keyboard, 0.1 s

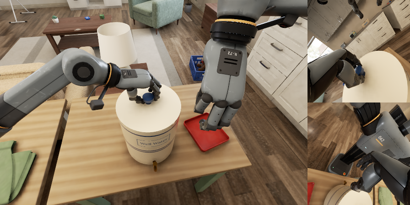R 120 249 200, -7 98 19, -17 18 -97, 52, tips 17 12 124, 27 81 125, 6 81 125, -13 40 67. L -18 360 331, 25 95 17, -92 29 -28, 25, tips 17 -26 123, 25 -68 124, 6 -68 124, -14 -63 121. Camera 678, 0 76 66, 100 0 0

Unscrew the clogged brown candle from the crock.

R> x1 L> r3 x15
